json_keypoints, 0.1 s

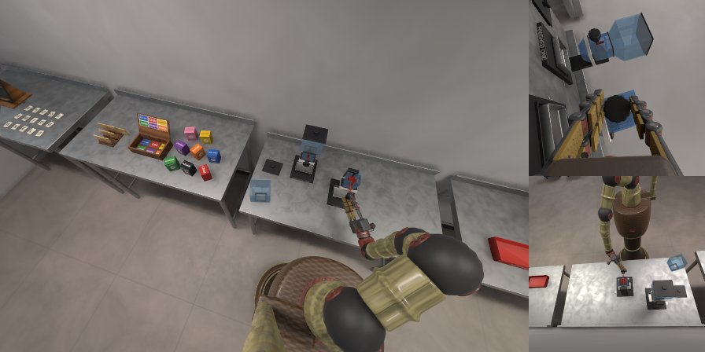R 572 -113 929, 85 51 13, 0 -25 97, 39. Base. Camera 41 206 1928, 47 15 -87, 29 -96 0
{"arm": {"points": [470.2, -173.7, 913.1, 572.5, -105.5, 900.6, 572.4, -120.6, 957.9]}, "base": [0.0, 0.0, 0.000]}

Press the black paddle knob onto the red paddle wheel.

{"arm": {"points": [476.7, -172.5, 913.9, 579.5, -106.2, 906.7, 579.1, -119.0, 954.8]}, "base": [0.1, 0.2, 0.000]}
